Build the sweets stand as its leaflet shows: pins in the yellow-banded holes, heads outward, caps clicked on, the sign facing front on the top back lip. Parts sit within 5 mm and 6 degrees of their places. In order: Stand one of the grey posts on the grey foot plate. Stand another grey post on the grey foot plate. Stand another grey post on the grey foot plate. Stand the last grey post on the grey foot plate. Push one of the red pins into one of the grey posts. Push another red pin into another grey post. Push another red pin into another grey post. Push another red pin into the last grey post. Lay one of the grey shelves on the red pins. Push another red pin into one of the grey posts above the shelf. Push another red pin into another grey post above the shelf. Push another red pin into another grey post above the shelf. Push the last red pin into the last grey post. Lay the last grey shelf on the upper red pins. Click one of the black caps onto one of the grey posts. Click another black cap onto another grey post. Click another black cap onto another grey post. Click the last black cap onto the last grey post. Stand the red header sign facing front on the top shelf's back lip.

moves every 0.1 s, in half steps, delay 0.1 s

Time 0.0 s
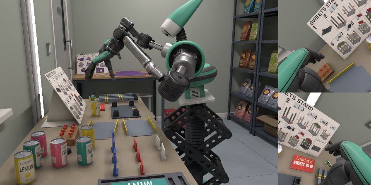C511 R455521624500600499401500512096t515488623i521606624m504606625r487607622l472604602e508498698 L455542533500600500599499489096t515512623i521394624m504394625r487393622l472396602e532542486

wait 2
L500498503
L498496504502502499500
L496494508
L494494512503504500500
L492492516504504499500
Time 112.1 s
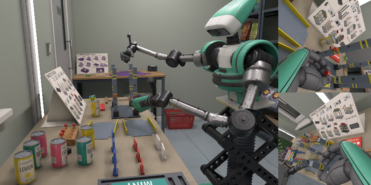C511 R483523661539524411410530468020t515529624i524564625m506564626r490540566l478539560e559529678 L496570562486500599590458513004t516463624i524441626m506446624r490457556l478458551e600580483

hold
hold
hold
hold
hold
L503500515500496500500
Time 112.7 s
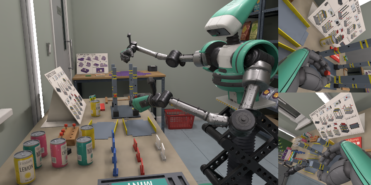C511 R483523661539524411410530468020t515529624i524564625m506564626r490540566l478539560e559529678 L496570562486500599590458513004t516463624i524441626m506446624r490457556l478458551e600580483

L506500530500492500500
R501500502 L508500531501492502500
L503498522
L500500517
L498500514
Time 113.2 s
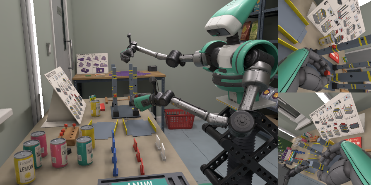C511 R483524661539524411410530468020t515529624i524564625m506564626r490540566l478539560e559529678 L496571567482500598589458516004t516463624i524441626m506446624r490457556l478458551e601583487

hold
hold
hold
hold
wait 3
L498500511
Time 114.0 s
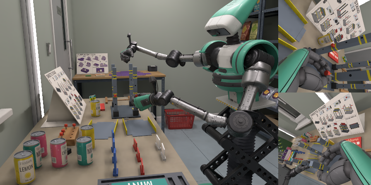C511 R483524661539524411410530468020t515529624i524564625m506564626r490540566l478539560e559529678 L496571569482500598589458516004t516463624i524441626m506446624r490457556l478458551e600583488

L498500521t501495498i499506498
L497500527t500498499i500502499
L497500524t500501500i500499500m500499500
L499500513t500501500i500499500m500498500
L501500504t500502500i499498500m500497500
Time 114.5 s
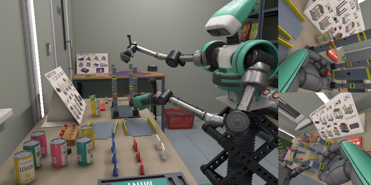C511 R483524661539524411410530468020t515529624i524564625m506564626r490540566l478539560e559529678 L495571574482500598589458516006t516464624i524440626m506446625r490457556l478458551e599584492

Lt500503500i499498500m500497500
L500498497t500505500i500495500m500493500r500501501l500501501
L500500486i500496500m500493501r500500503l500500503
L497502475t500503500i500499500r500501504l500501504
L489504478l501502506
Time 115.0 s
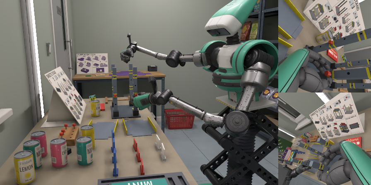C511 R483524661539524411410530468020t515529624i524564625m506564626r490540566l478539560e559529678 L495571573482500598589458516017t515469624i524435626m506438625r490458557l478458552e599584491

L482508486r500503504l501502504
L482508496r500502504l500500502
L488506504r500502503l500500502
L494502509r500500502
L498500511r500500502
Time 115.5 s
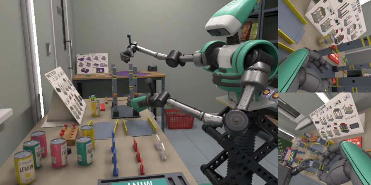C511 R483524661539524411410530468020t515529624i524564625m506564626r490540566l478539560e559529678 L492573570482500598589458516019t515470624i524436626m506436625r490460564l478460558e597583491

Ll501501501
L500500503r500499501
L500500497
L501498494
L502498486
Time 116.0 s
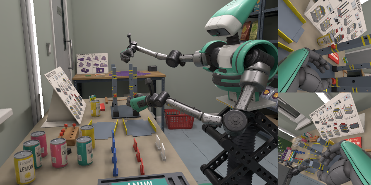C511 R483524661539524411410530468020t515529624i524564625m506564626r490540566l478539560e559529678 L491573572482500598589458516019t515470624i524436626m506436625r490460566l479461560e597583492

L503498480
L504500475
L504500475
hold
L502498496
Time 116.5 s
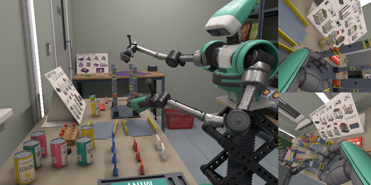C511 R483524661539524411410530468020t515529624i524564625m506564626r490540566l478539560e559529678 L492573567482500598589458517019t515470624i524436626m506436625r490460566l479461560e599582488

L500498500
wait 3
Rt500499500i500502501m500500499
Rt500490502i499512503m499493494
Rt500476502i497527502m499481477
Rt500466499i496534498m499482463
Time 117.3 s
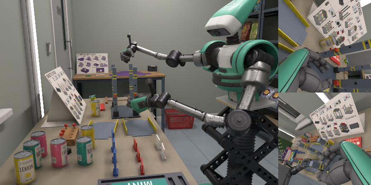C511 R483524661539524411410530468027t515523626i523573628m505559621r490540566l478539560e559529678 L492573566482500598589458516019t515470624i524436626m506436625r490460566l479461560e599582488

Rt500469497i493527496m501490463
Rm501499476
Ri496505498m501500488
Rm500499494
hold
